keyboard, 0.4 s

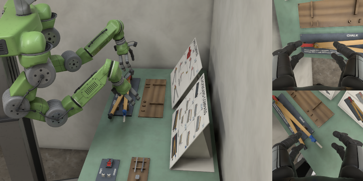R -70 865 1418, 26 85 46, 69 17 -71, 81, tips 18 -48 147, 18 48 147, -18 48 146, -18 -48 146. L -77 865 1792, 24 96 12, -16 16 -97, 80, tips 19 48 146, 18 -48 147, -18 -48 147, -18 48 147. Base. Camera 1035, -2 51 86, 100 4 0

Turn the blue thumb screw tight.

esc
